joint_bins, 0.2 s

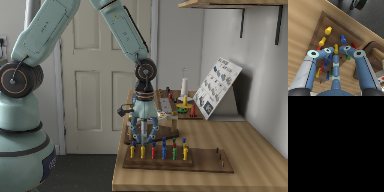R joints 0 18 123 0 30 -87, 379 -3 68, 0 0 -100, 5 100 0, 16, tips 0 -15 147, 15 8 146, -14 8 147. Torso joints 243. Base. Camera 350 -990 485, 2 97 -25, 100 -2 2

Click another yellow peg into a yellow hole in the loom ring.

128 130 128 128 126 128 12 128 132 128 125 127 128 131 126 128 128 128 128 128
